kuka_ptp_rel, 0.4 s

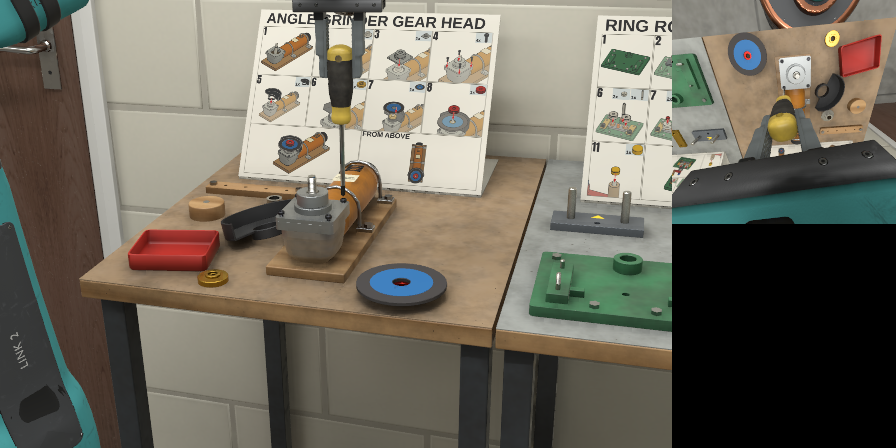R joints 42 -13 96 0 97 -35, 395 -296 267, 0 1 -100, 11 99 1, 31. Camera -780 -347 532, 92 5 -38, 4 -100 -3

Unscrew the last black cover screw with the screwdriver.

PTP_REL {A1 0.01, A2 -0.07, A3 0.10, A4 -0.02, A5 -0.06, A6 47.59}
GRIP(21.6)
